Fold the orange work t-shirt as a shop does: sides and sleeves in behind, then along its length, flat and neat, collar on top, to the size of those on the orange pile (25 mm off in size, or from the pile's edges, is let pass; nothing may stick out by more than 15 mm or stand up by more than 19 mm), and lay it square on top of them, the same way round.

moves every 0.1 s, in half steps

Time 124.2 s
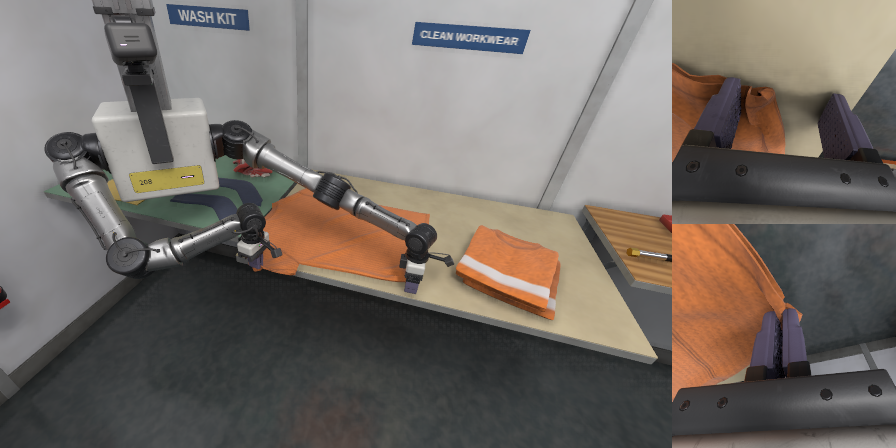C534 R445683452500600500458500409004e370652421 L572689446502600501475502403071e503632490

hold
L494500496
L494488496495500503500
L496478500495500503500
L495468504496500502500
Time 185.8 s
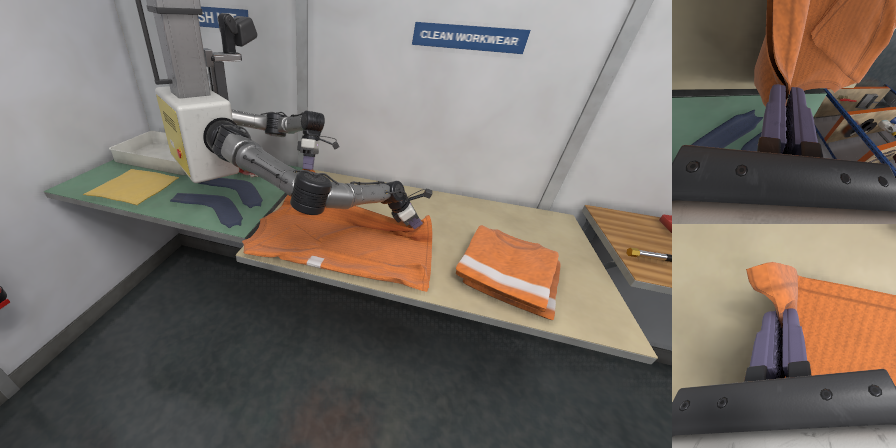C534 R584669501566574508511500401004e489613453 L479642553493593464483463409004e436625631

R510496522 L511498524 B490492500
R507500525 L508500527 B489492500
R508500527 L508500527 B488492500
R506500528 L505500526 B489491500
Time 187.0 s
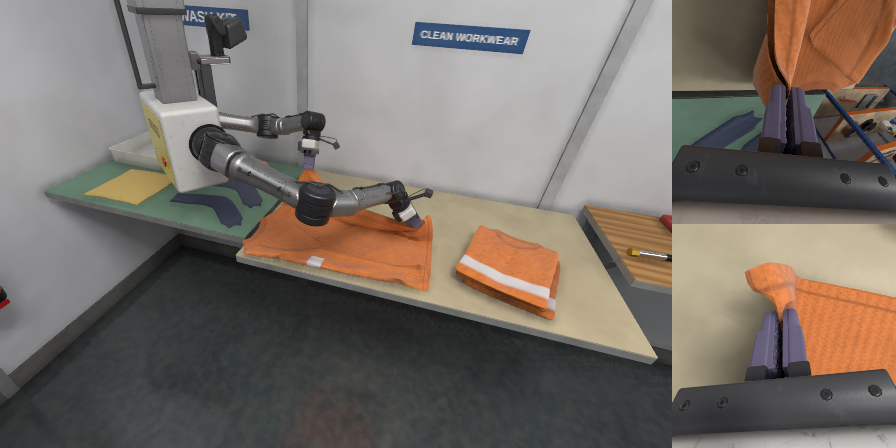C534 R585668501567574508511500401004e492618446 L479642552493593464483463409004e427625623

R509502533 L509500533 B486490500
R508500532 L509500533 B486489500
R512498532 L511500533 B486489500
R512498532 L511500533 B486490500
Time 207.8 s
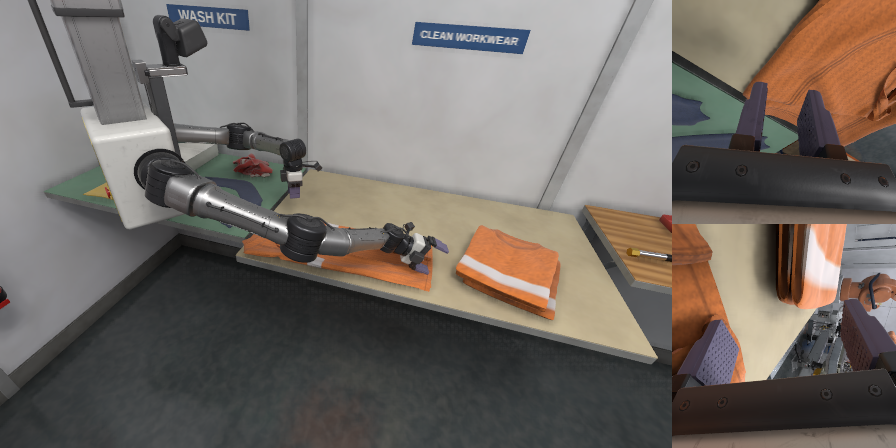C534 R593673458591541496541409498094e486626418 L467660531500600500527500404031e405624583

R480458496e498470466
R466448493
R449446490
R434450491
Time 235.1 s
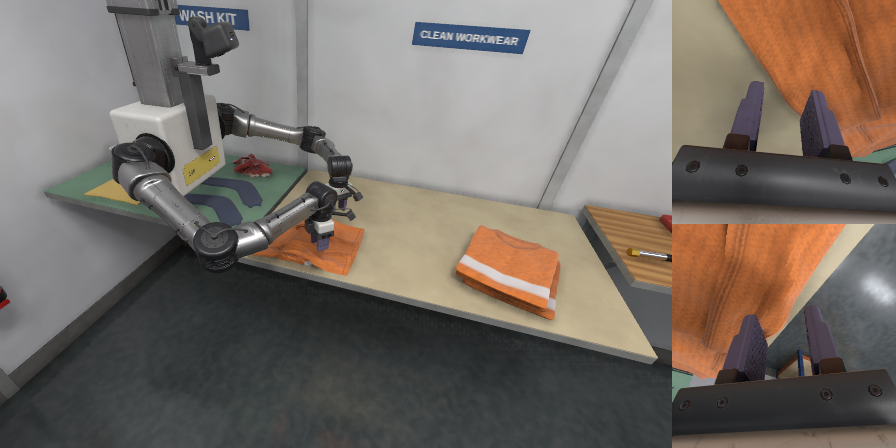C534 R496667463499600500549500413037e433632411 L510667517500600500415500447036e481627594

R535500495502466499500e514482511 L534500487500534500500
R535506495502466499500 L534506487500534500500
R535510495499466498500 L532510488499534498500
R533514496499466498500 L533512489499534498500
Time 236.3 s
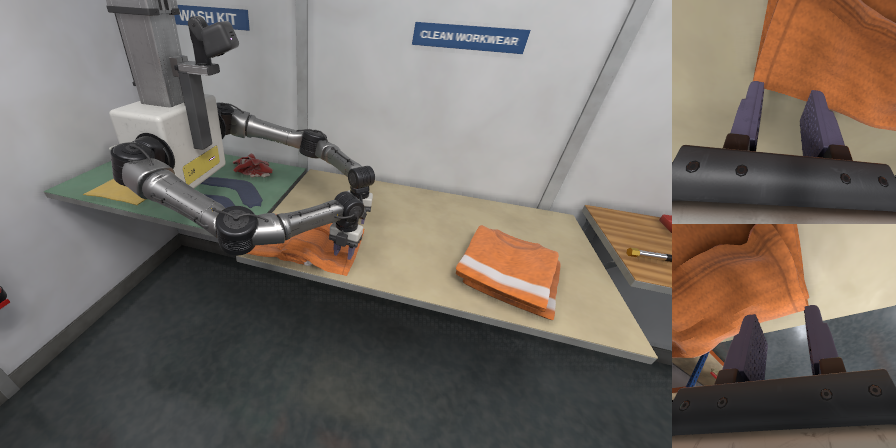C534 R517674460499600500594501465037e443627424 L529674510500600501401500515036e482625578

R518530496500482500500 L517530494499518498500
R512538497499486498500 L512538497500514500500
R508540498499488498500 L510540498500512500500
R505528497 L505528497
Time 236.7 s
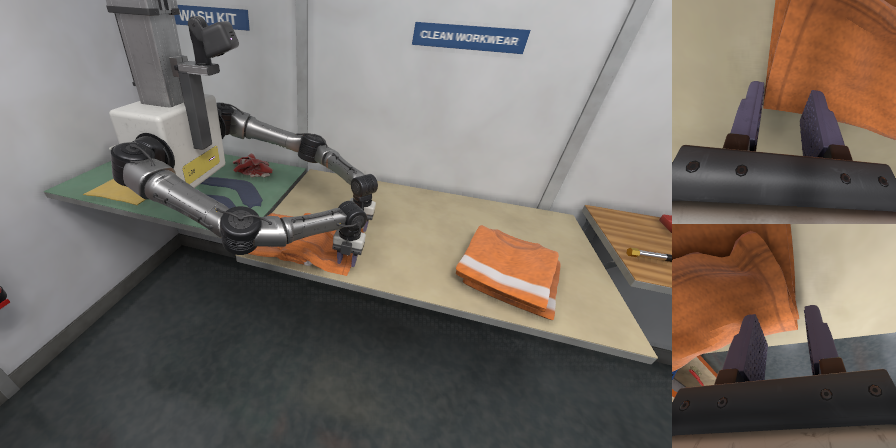C534 R519682460499600500597501475037e444630428 L532682510500600500403500525036e481628573

hold
hold
hold
hold
hold
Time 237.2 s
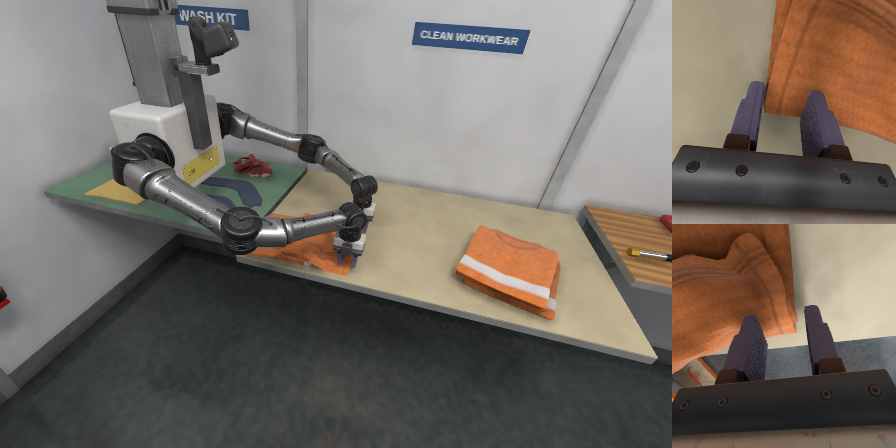C534 R519683460500600500597500475037e444631428 L532682510500600500403500525036e481628573

R499508498 L501508502
R497516499 L502516504
R495522498 L501524502
R492524497 L501526502
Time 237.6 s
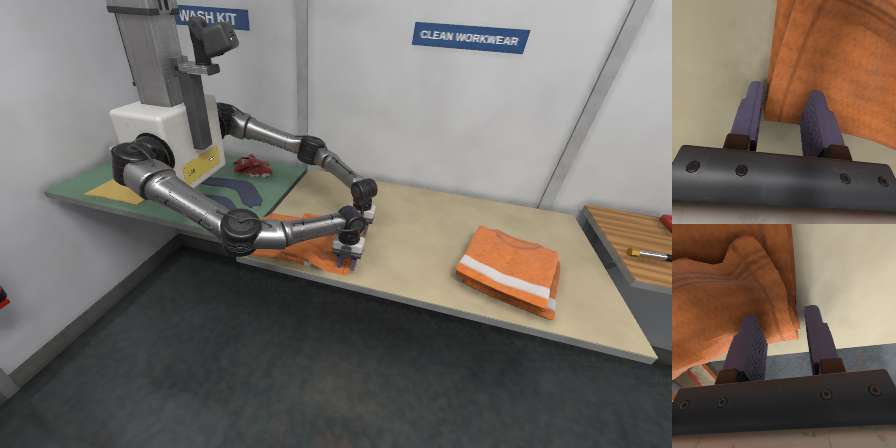C534 R519686459500600500597500475037e444632428 L532686510500600500403500525036e480630573

R494522496 L501522502
R497516497 L502518504
R497510499502498499500
hold
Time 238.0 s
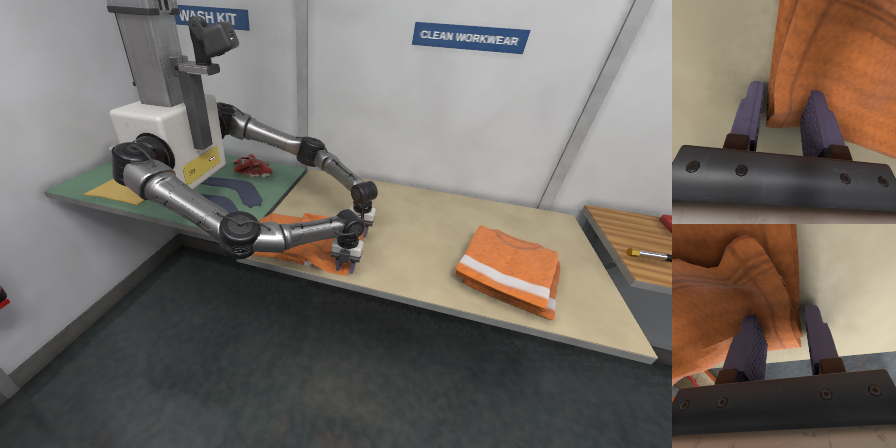C534 R518689459500600501597500475037e443634428 L533688510500600500403500525036e480631572

R497506499500500500500
hold
hold
R497504499498500501463 L498506501500500500464
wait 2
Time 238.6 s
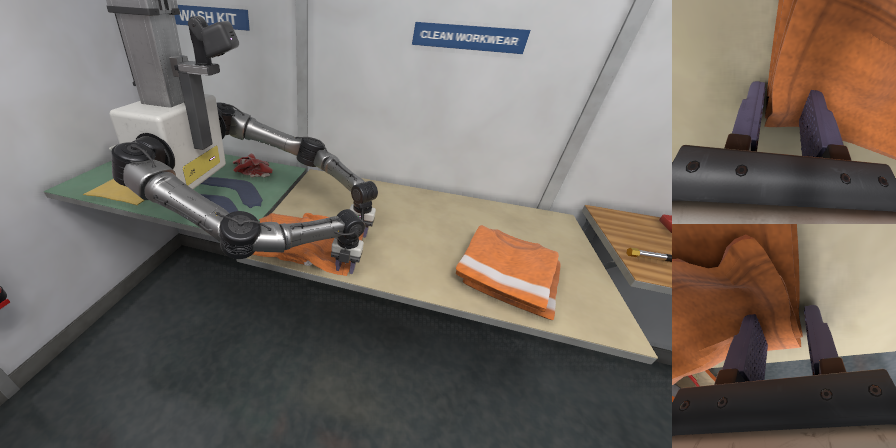C534 R518689459500600500597500475037e443634428 L533688510500600500403500525030e480631572

hold
hold
hold
R497506499
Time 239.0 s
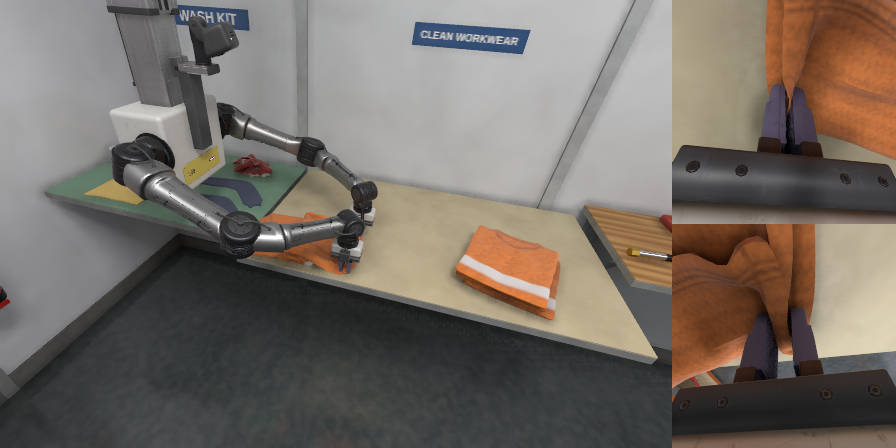C534 R518689459500600500597500475012e443634428 L533688510500600500403500525004e480631572

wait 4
R497508499
L497508503
R498506501500500500500
hold
hold
R497504499 L497504503
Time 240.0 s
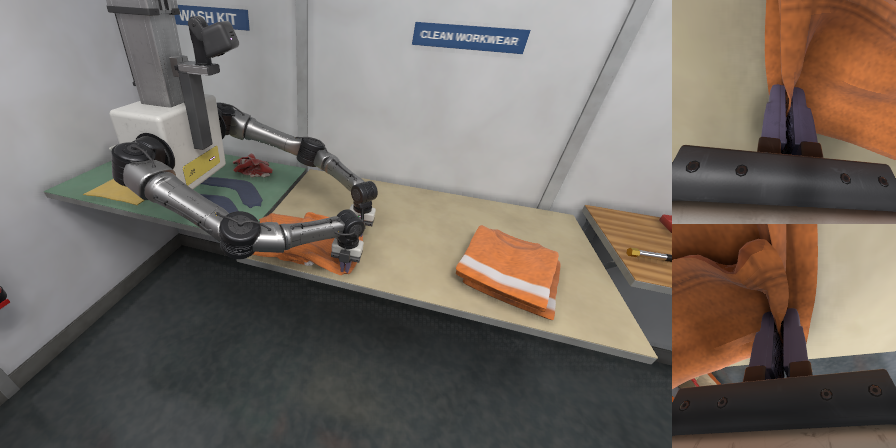C534 R518689459500600500597500475005e443634428 L533688510500600500403500525004e480631572

R497498499e499494498 L497498503e500494500
R497486499e500482500 L498486501e499482498
R500472500e500468500 L500472500e499468498
R502458499e500462500 L500458500e501460502
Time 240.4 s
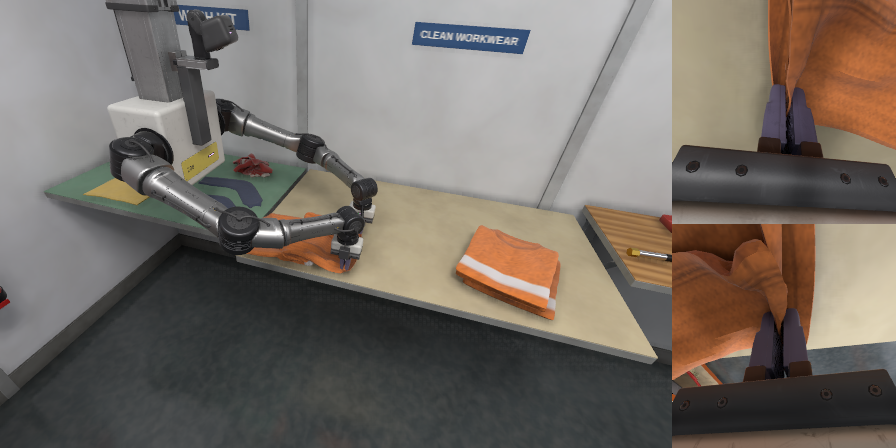C534 R518684459500600500597500475005e443630428 L532684511500600500403500525004e480628572

R502448499e499456498 L500448500e502456504
R500450500e499456498 L500450500e501456502
R500458500e499458498 L500458500e500458500
R500464500e500462500 L500464500e499462498
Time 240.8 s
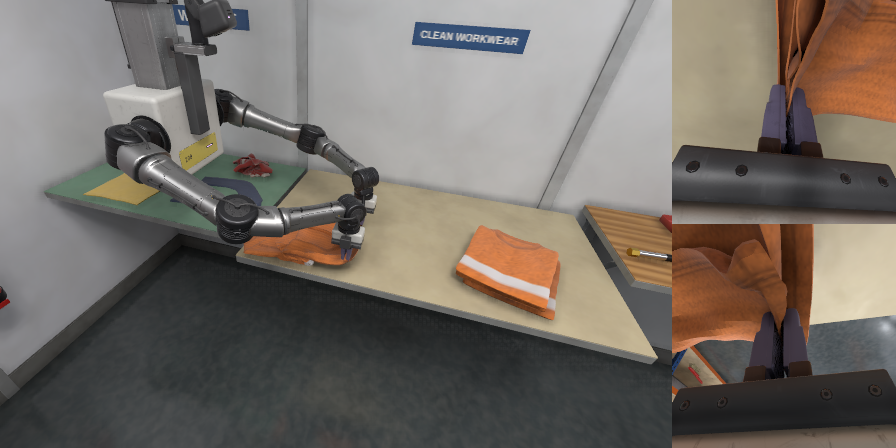C534 R518674459500600500597500475005e443621427 L532674511500600500403500525004e480618573

R500462500e500460500 L500462500e499462498
R500460500e500460500 L500460500e500460500
R500458500e499460498 L500458500e500458500
R500458500e499458498 L501458502e500458500
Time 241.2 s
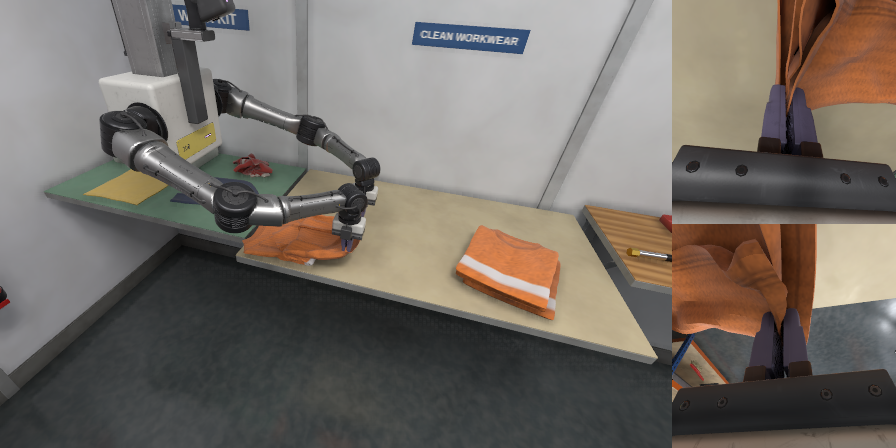C534 R518665459500600500597500475005e443612427 L532664511500600500403500525004e480609573

R500458500e500458500 L502458499e500458500
R500462500e500462500 L502464499e499462498
R500464500e500462500 L500464500e500462500
R500462500e500460500 L498460501e501460502
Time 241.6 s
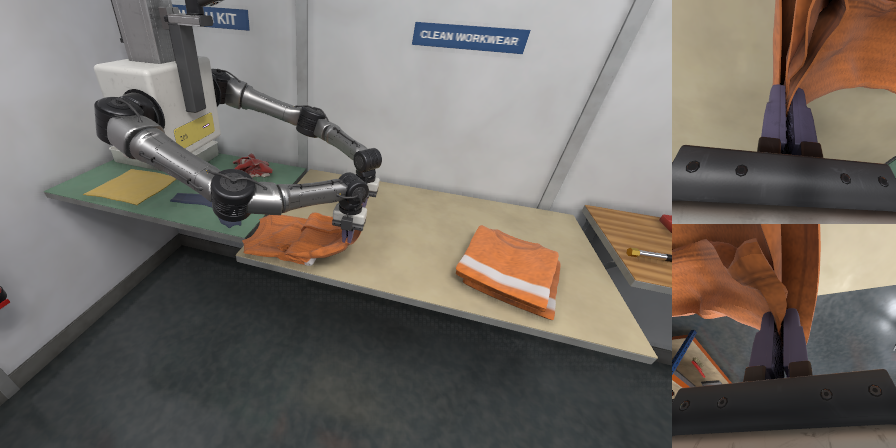C534 R518656459500600500597500475005e443603427 L532656511500600500403500525004e480600573

R500460500e500460500 L500458500e500460500
R502460499e500460500 L502460499e500460500
R500462500e500462500 L500464500e500462500
R500466500e498464501 L500466500e500464500
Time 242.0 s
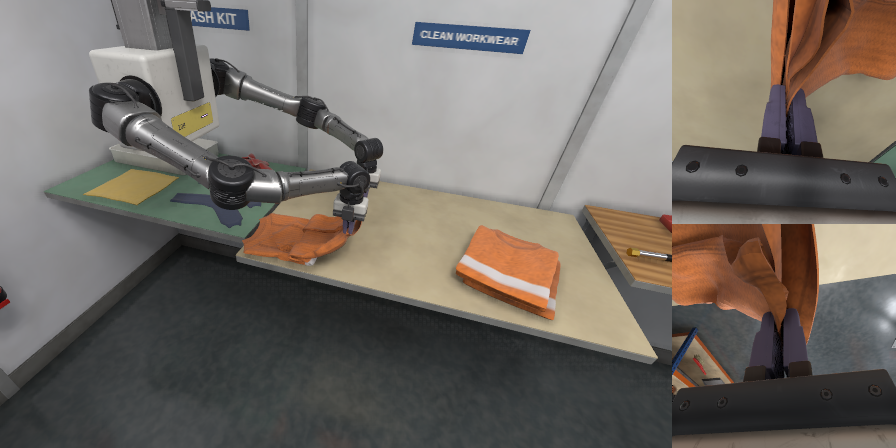C534 R518647459500600500597500475005e443594427 L532647511500600500403500525004e480592573

R500472500e499466503 L500472500e499466498
R500482500e499476503 L500482500e498476496
hold
hold
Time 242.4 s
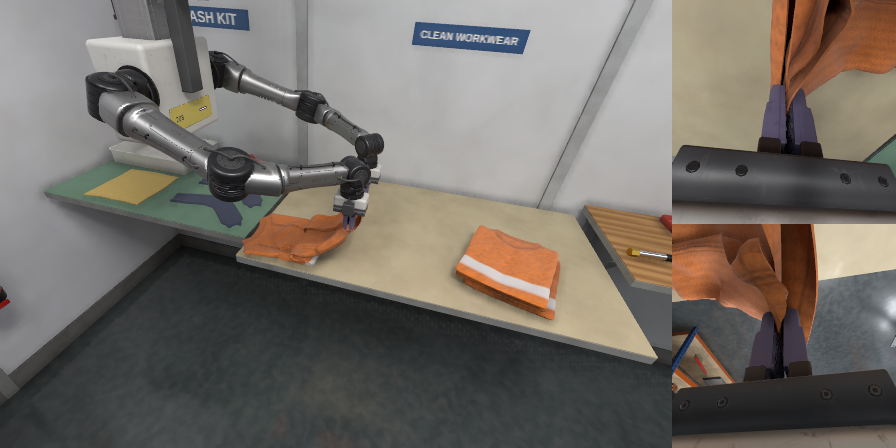C534 R518644459500600500597500475005e443589428 L533644511500600500403500525004e480587572

hold
hold
hold
hold
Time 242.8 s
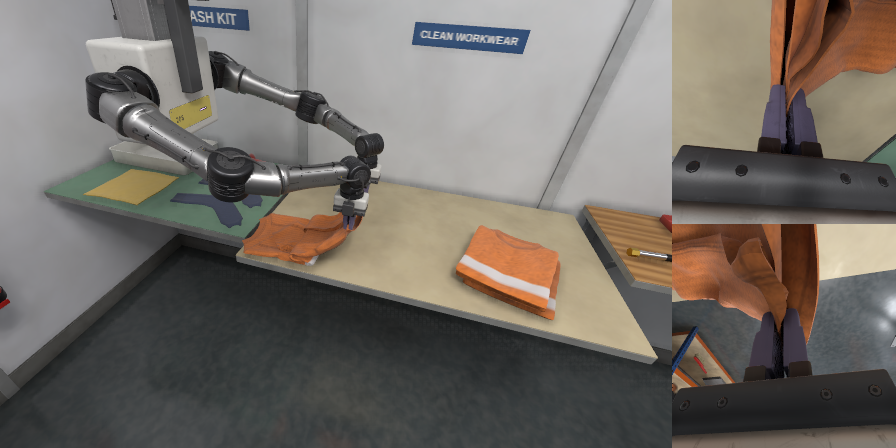C534 R518644459500600500597500475005e443589428 L532644511500600500403500525004e480587572

R496480502 L495480503
R490458502 L488458503
R488440503 L485442505
R486432504 L482434504
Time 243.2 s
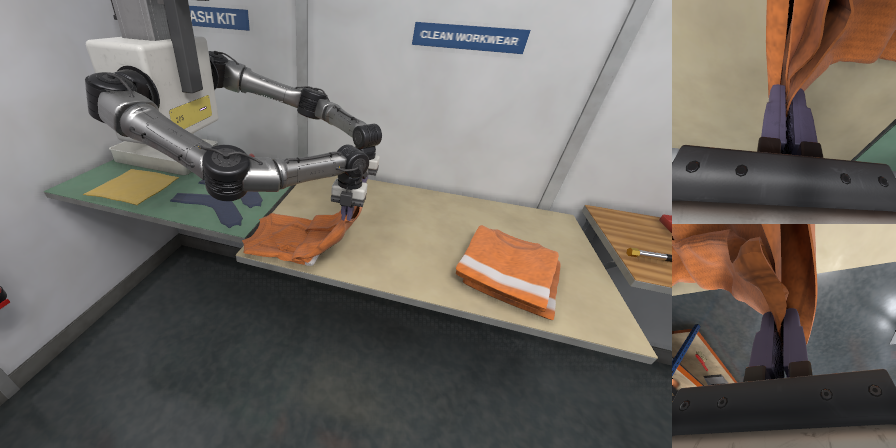C534 R515635459500600500597500475005e442587425 L530635511500600500403500525004e481584576

R485426505 L480426505
R480424505500500500500 L476424505
R468432506 L464434508
R455448512 L452448511e502480539
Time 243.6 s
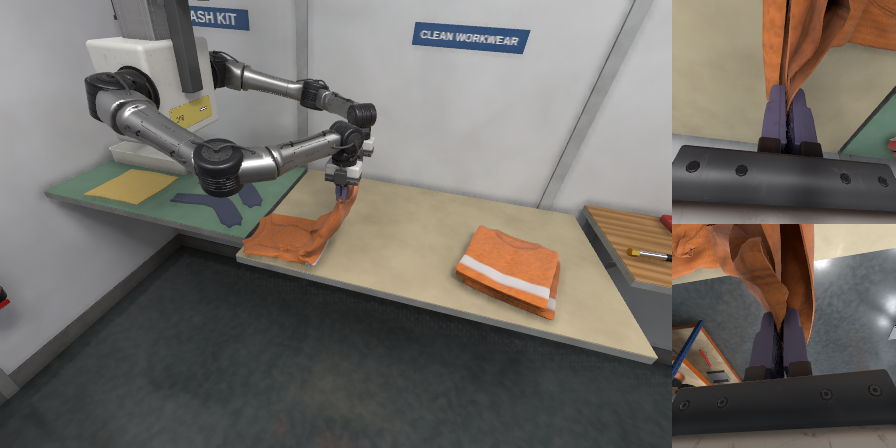C534 R510619461500600500597500475005e440581419 L523620513501600500403501525004e482578583

R453462513 L453460513e502480534
R460470509e487488475 L463470510
R480484505e493486485 L478484506
R494494501e498496496
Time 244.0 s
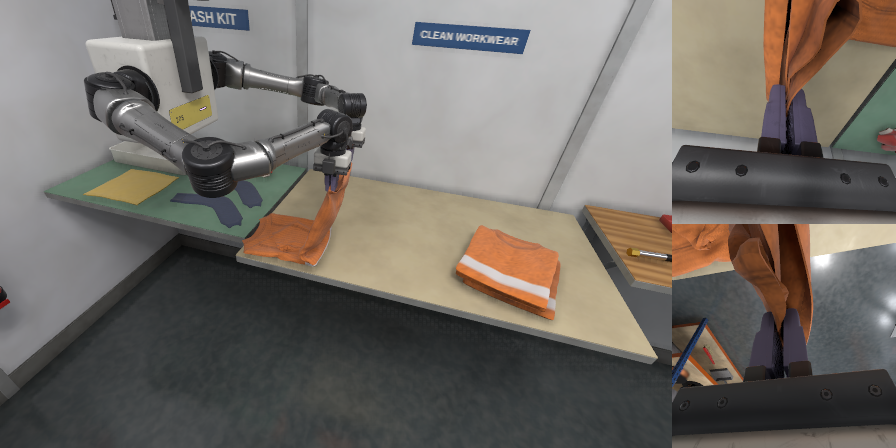C534 R503614462500600500597500475005e438578414 L516614514500600500403500525004e482575589

Re500500500
hold
hold
hold
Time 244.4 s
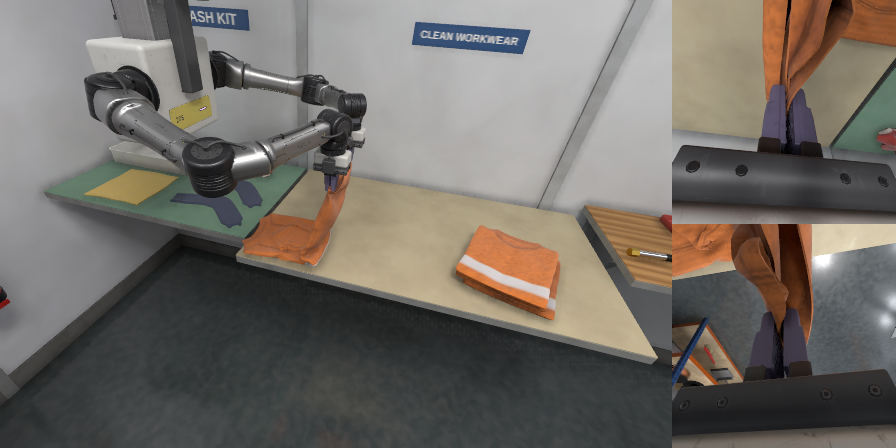C534 R503614462500600500597500475005e438578414 L516614515500600500403500525004e482575589

hold
L502498499
hold
hold
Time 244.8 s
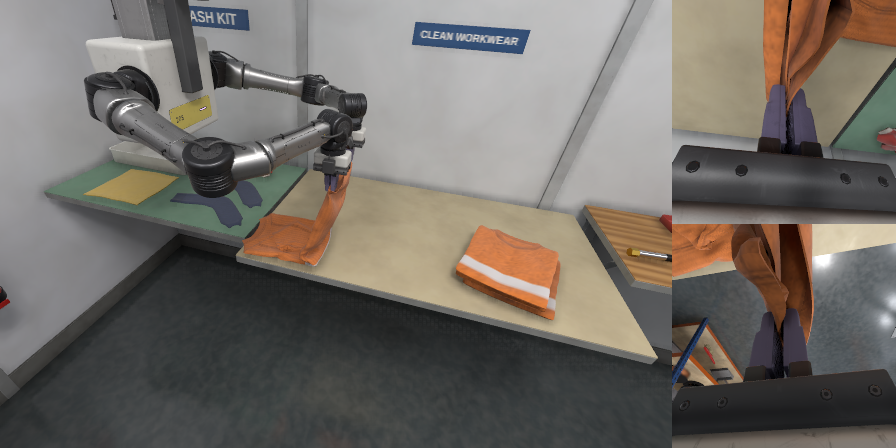C534 R503614462500600500597500475005e438578414 L516614514500600500403500525004e482575588

hold
hold
hold
R510492498 L510492498
R522484494 L522484494
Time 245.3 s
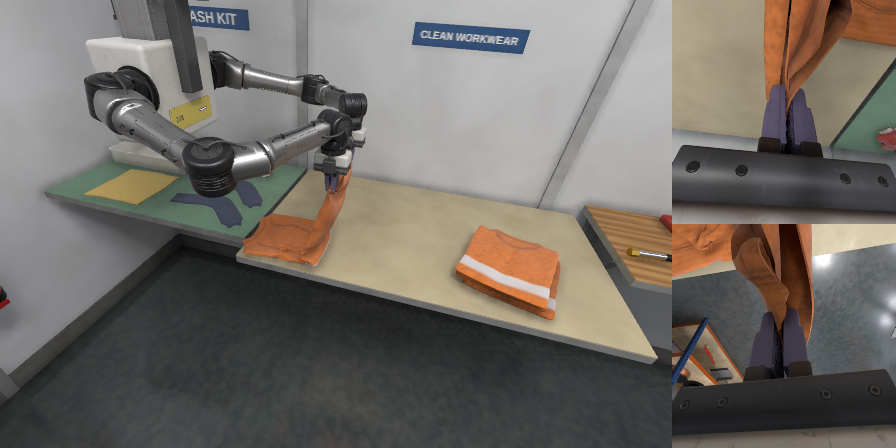C534 R503614462500600500597500475005e438578414 L517614514500600500403500525004e483575588

R530476493 L529476491
R533472491499502498500 L533472491
R538468491 L536470492
R542468490 L542468490
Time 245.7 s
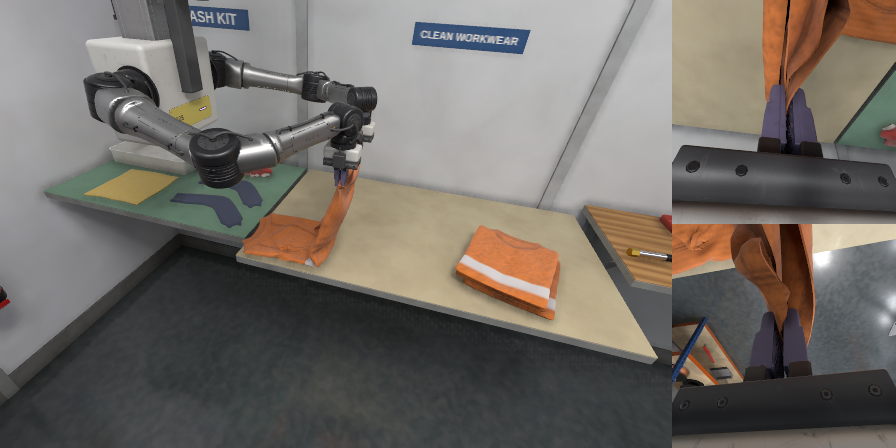C534 R511608460500600500597500474005e442574418 L524608512500600500403500525004e483571583

R547474487 L549476486
R552486485 L552486485
R557492485 L555494486
R555498486 L555498486
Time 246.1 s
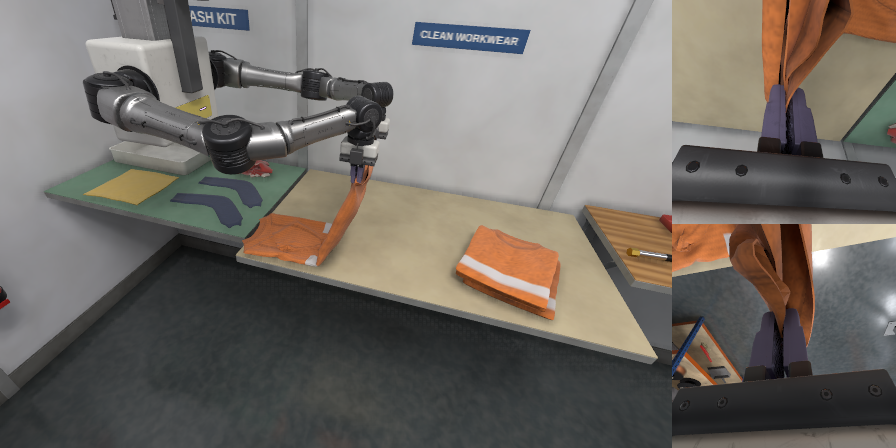C534 R522604458500600500597500474005e447569427 L535604510499600500403499525004e484567572

R550512488497500493500 L549510486499500494500
R539528489495500489500 L539526489497500488500
R523538494497500488500 L523540494497500488500
R514542496498500490500 L514544498498500490500
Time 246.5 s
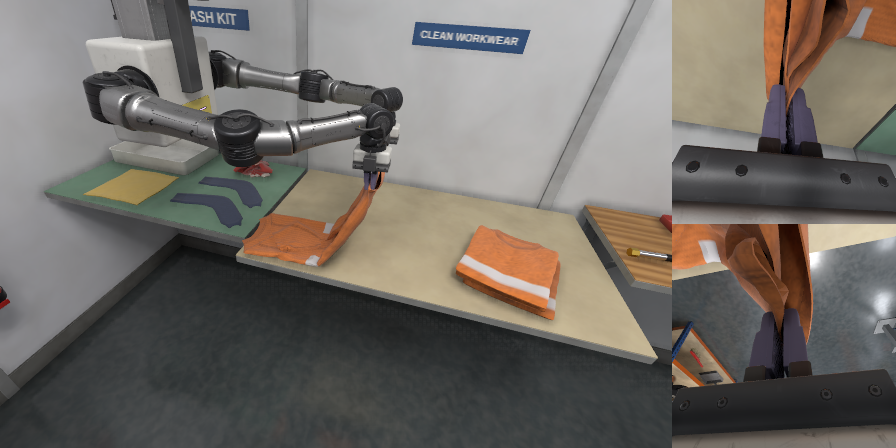C534 R530608455505600498597495474005e450569433 L543608507504600499403504525004e483567565

R510538498498500490500 L510538498498500490500
R506530499498500492500 L506530499498500492500
R502518499 L502518499
hold
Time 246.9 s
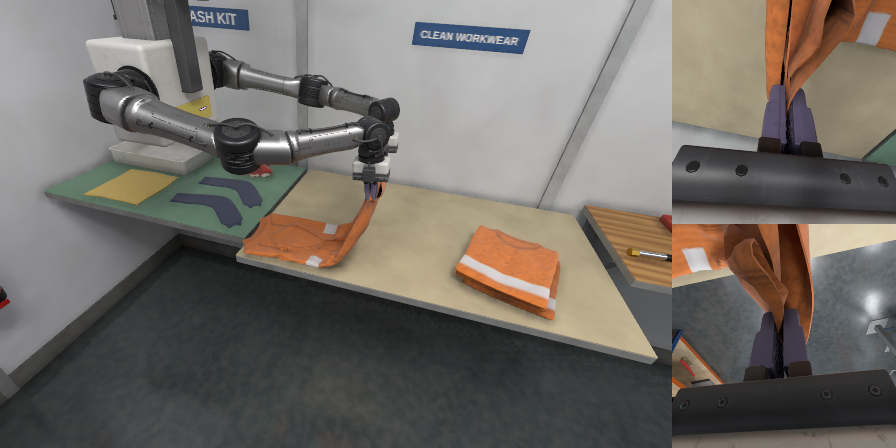C534 R531616455510599497596489475005e449573432 L545616507510599497404510525004e482571566

L502500499
R502500499
hold
hold
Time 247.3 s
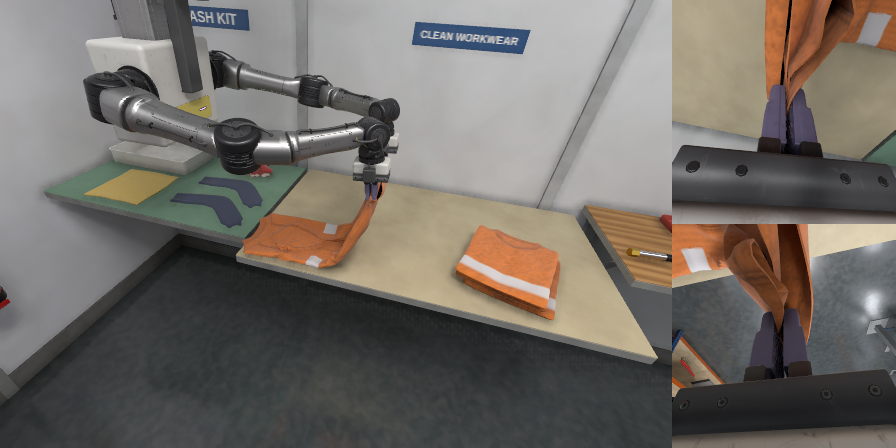C534 R532616455510599497596489475005e449573433 L545616507510599497404510525004e482571565

hold
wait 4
R486506504 L486506504
R475512507501500502500 L473514508501498502500
R465518510502498504500 L466520511e505510535
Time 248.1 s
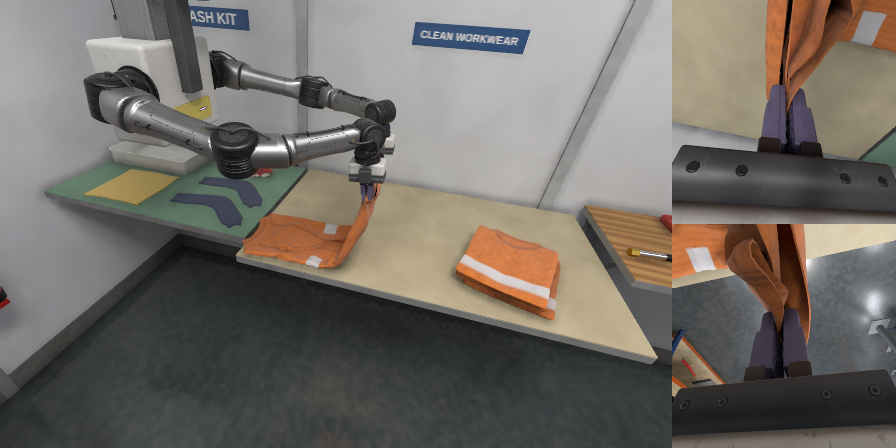C534 R528617456510600497596490475005e447575430 L541618508509600498404509525004e483573569

R463518510501498506500 L465518510500500504500
R461514511e484508470 L460512509
R457510511501500502500 L455508512
R450502512 L451502514501500502500
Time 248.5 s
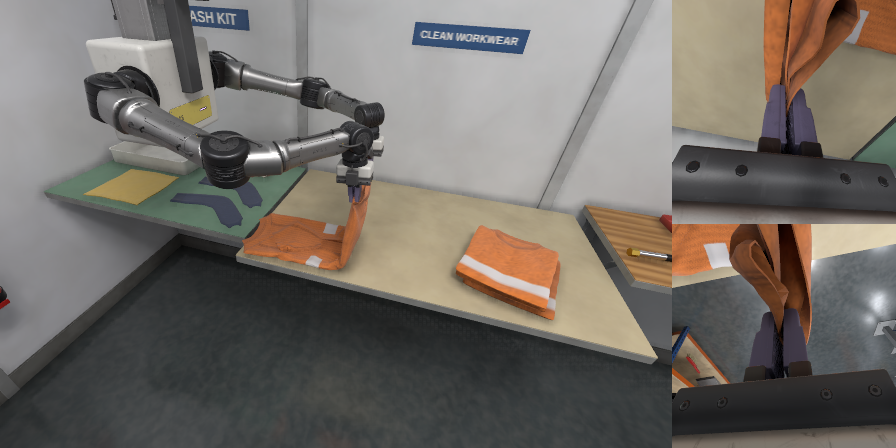C534 R520620458508600498597492475005e444578423 L534620510508600498403508525004e483575578

R447496513501500502500 L447496513
R445492514 L444492512
R443492515 L442492513
R439496515500500500500 L439496515500500500500
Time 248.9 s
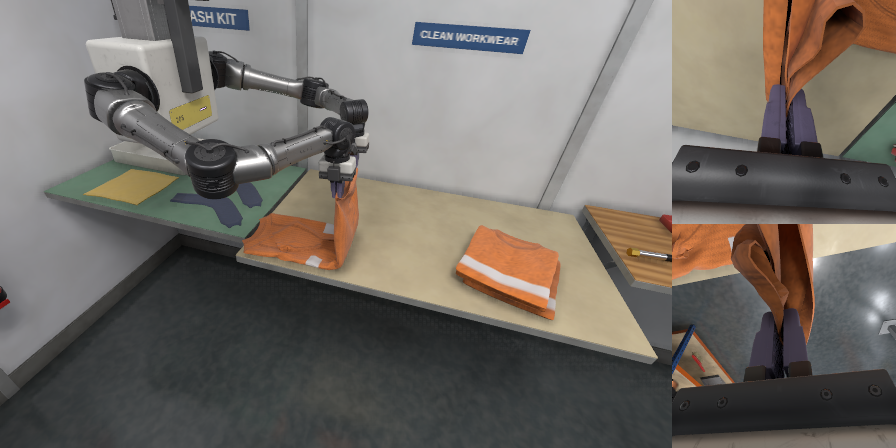C534 R506619462507600498597492475005e438580415 L520619513508600498403508525004e482577587

R437500516499500498500 L437502516499500498500
R436506514500500496500 L435508517498500496500
R434514515499500494500 L434514515497500495500e492510539
R432518516499500494500 L432518516499500494500e492510535
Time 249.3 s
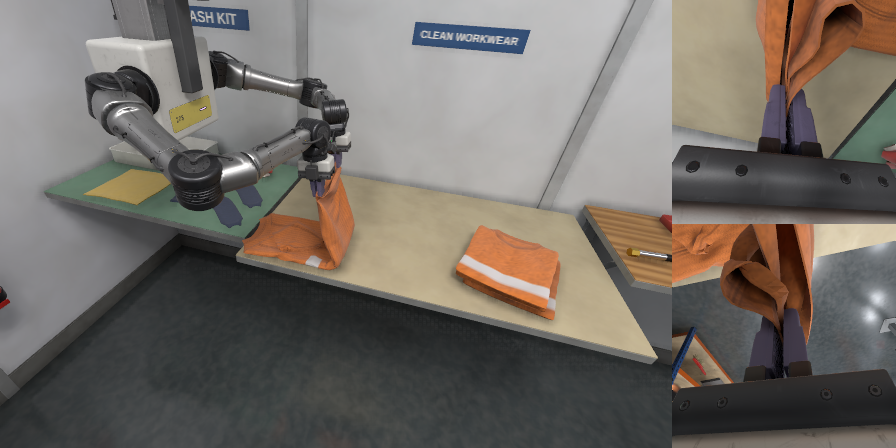C534 R492621465511599497596488475005e432583408 L505621517511599497404512525004e481580596

R431518518499500494500 L431518516499500494500e490516531
R431520516497500495500 L432520516497500493500e489516529
R432526516497500493500 L432526516497500493500
R437534516498500490500 L435534517498500492500
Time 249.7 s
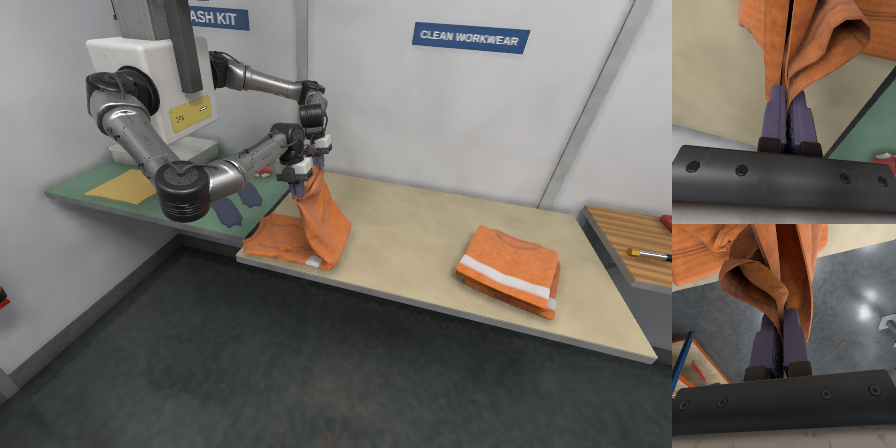C534 R477626468517598495595482475005e426588403 L490626520517598495405518524004e478583603

R439540515497500488500 L439540515498500490500
R438544513497500488500 L440544514497500488500
R439544515498500490500 L439546515497500488500
R440544514498500490500 L439544515497500488500
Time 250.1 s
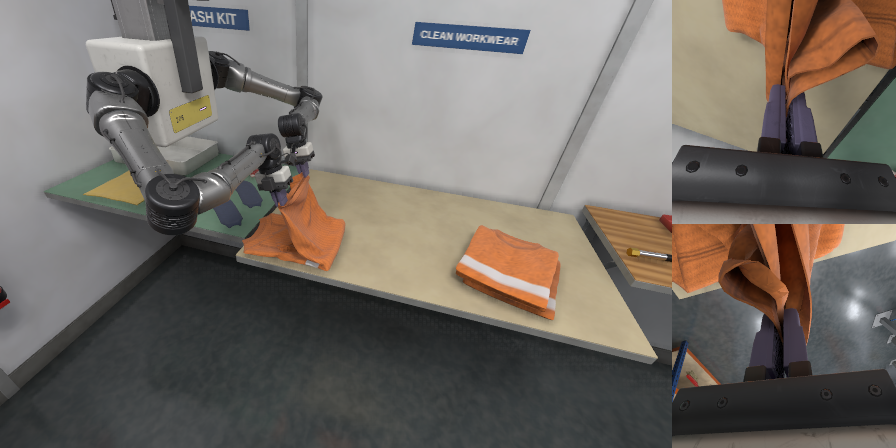C534 R463635471525596493593474476005e419594400 L477636523526596493407527524004e475590607

R442544513497500488500e476526496 L442544513497500488500
R444546512497500488500 L444546512497500488500
R447548513497500488500 L447548513497500488500
R451552514497500488500 L453550513497500488500
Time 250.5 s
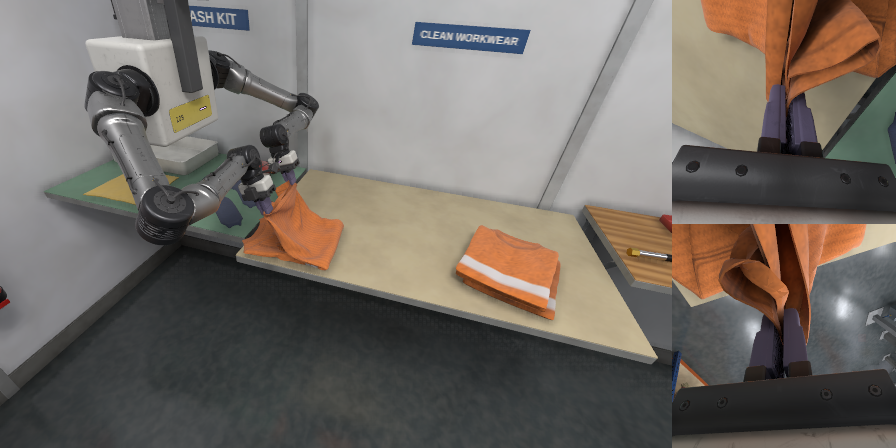C534 R451646474534594491591465476005e414601400 L465646526534594491409535523004e470598609

R457552511497500488500 L457552511497500488500
R460552509497500488500 L458552508497500488500
R459552508497500488500 L459552508499500487500
R460550509497498488500 L462550509499500487500
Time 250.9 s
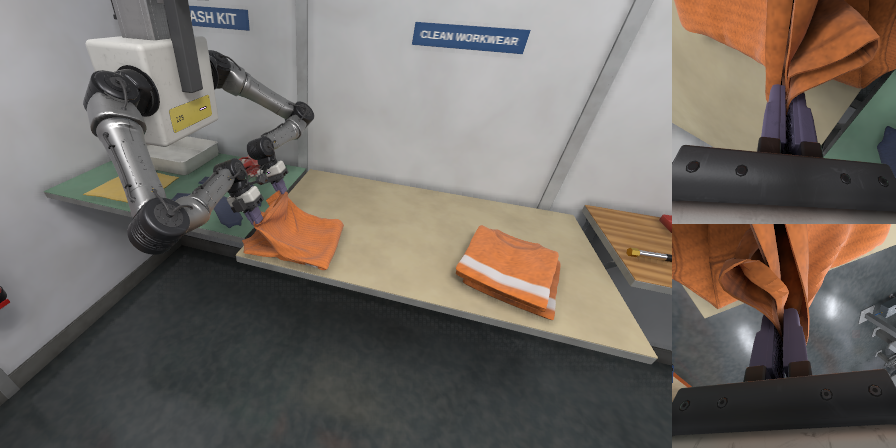C534 R442657476542590489587456477005e408610401 L456657528543590489413544522004e465608609

R462546509497498488500 L465546510497500488500e479532498
R467544509498500490500 L467544509495500489500e481528498
R470542507498500490500 L468544508498500490500e479530498
R474542505498500490500 L472544506498500492500
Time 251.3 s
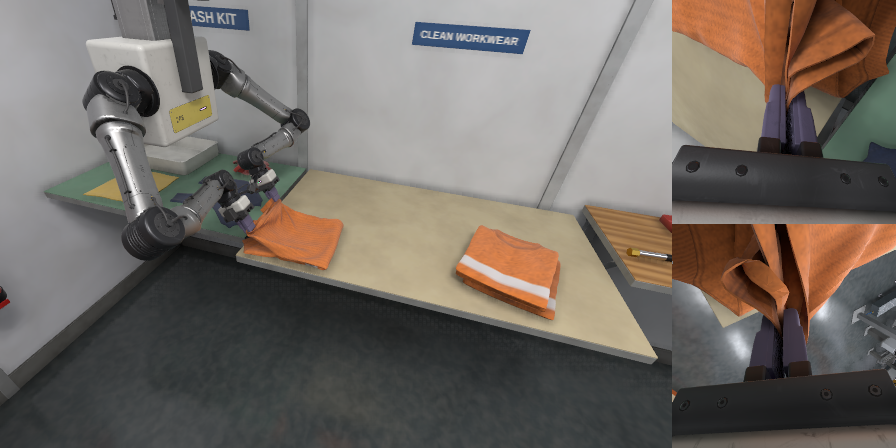C534 R435667478549586488583449479005e402617403 L448667530549586488417551521004e460615609

R478544504497500493500 L478542506498500492500
R480540505497500493500e487520510 L482540504498500492500
R485536505498500492500e489516509 L485538505498500492500
R484534503499500494500e488516508 L486532502497500493500
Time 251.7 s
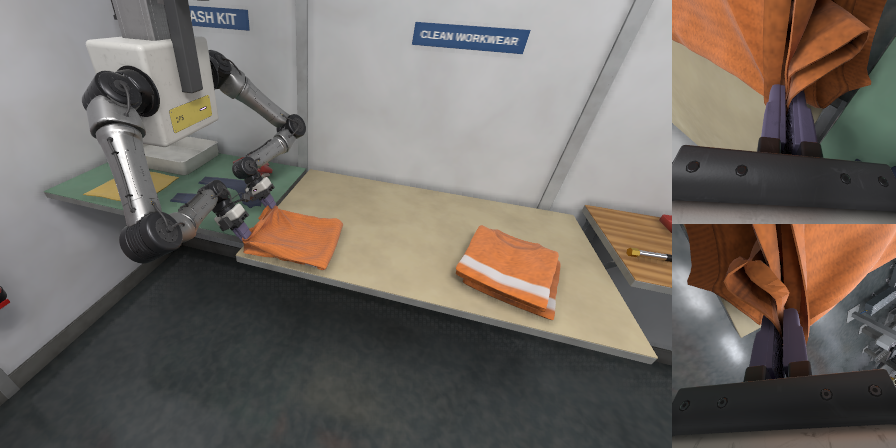C534 R431676479554583486580444479005e399621405 L445676531554583486420556521004e456620609

R486530502497500495500 L486528504497500495500
R492518502 L492516502
L496506502
hold
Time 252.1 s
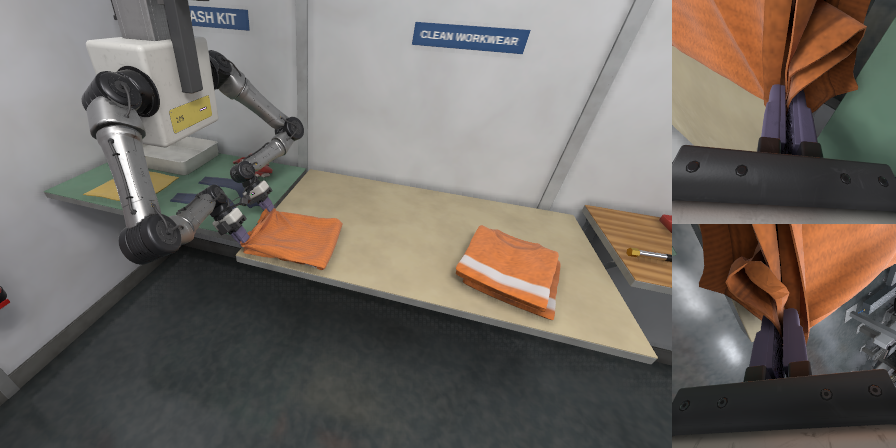C534 R429679479555582485579443480005e397623406 L443679531556582486421558520004e454623608

R500498500
hold
hold
hold
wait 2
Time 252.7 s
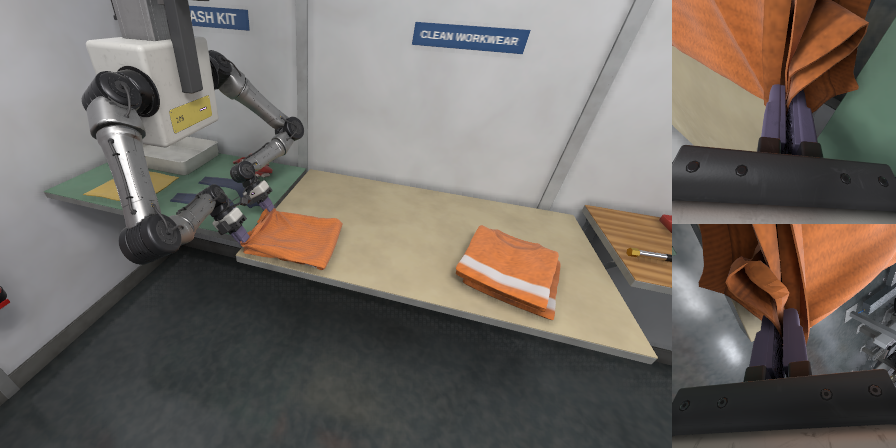C534 R429679479555582485579443480005e397623406 L443679531556582486421557520004e454623609

R496508502502500499500 L498508501
R493516503 L498514501
R491518504 L496516500
R491516504 L496516500500502500500
